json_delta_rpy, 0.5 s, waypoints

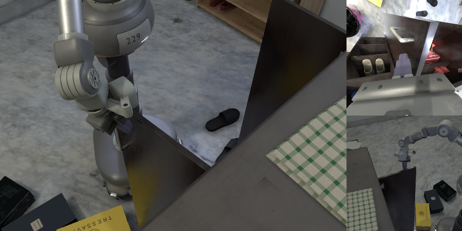R 520 -309 1165, 11 35 -93, -31 90 31, 0. Camera 988 -580 1882, -46 42 -78, 68 73 -1

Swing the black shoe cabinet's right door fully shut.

{"arm": {"position": {"x": -2.1, "y": 22.6, "z": 0.2}, "rotation": {"roll": -0.4, "pitch": -1.2, "yaw": -0.3}}}
